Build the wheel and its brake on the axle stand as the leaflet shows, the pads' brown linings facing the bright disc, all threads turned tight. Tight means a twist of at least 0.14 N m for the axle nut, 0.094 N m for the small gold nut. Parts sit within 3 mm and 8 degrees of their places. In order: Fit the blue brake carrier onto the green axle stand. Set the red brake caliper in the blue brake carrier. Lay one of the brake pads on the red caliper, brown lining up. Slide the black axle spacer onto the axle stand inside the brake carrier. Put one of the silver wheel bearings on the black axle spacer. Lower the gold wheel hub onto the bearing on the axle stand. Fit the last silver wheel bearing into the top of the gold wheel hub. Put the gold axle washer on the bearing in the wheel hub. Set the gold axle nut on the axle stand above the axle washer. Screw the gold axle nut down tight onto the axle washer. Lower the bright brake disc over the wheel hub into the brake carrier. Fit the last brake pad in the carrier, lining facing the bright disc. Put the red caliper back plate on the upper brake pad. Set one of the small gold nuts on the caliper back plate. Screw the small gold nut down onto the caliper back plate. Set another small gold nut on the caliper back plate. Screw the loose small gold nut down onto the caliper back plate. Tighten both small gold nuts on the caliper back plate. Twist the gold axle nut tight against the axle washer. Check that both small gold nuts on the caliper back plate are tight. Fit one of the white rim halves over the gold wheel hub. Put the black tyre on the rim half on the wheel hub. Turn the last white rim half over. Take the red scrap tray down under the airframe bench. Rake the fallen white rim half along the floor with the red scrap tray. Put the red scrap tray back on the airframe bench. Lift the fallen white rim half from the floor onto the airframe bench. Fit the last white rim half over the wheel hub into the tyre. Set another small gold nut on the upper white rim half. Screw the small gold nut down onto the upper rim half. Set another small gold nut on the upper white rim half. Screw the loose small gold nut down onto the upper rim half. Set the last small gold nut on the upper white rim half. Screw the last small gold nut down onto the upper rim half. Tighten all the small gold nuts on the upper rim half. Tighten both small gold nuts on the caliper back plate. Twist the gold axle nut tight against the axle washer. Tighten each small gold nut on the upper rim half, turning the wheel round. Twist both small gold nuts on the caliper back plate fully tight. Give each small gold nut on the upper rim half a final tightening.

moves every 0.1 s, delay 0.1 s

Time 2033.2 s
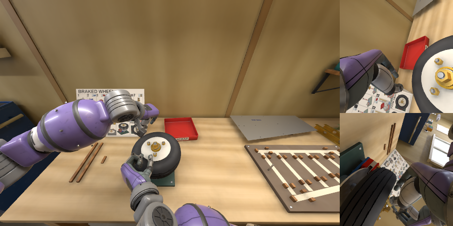C535 R479586313521524595402510520009t515530624i516564625m506544571r490540566e559600258 L478577349478592533435511425009t515470625i515436625m506456574r490460566e407553284 E500534

Rm500500502
R501502499499499500500
R502502498500498500500
R505502497500496500500i500499500
R508501496500493500500
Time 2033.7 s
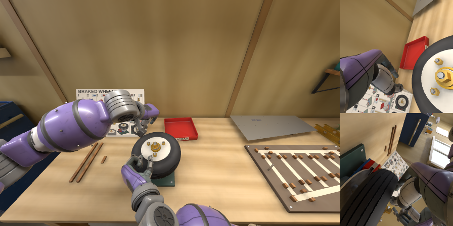C535 R479587313519524595402509517009t515530624i515565625m506544574r490540566e560600257 L478578349478592533435511425009t515470625i515436625m506456574r490460566e407553284 E500534

R511501494499491500500
R514501494500489500500m500499501
R516502495500487499500i501497500
R518502496500486499500i501496500
R522502497500484499500
